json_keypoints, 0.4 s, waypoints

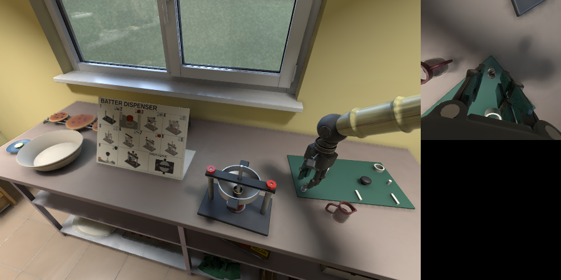R 715 -155 82, 0 0 -100, 70 71 0, 33. Base. Camera 130 28 663, 73 26 -63, 34 -94 0
{"arm": {"points": [715.6, -155.4, 202.4, 696.3, -174.1, 82.4, 733.9, -136.2, 82.3]}, "base": [0.0, 0.0, 0.000]}

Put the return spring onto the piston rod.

{"arm": {"points": [716.6, -154.8, 163.6, 698.1, -173.3, 43.5, 735.7, -135.4, 43.7]}}
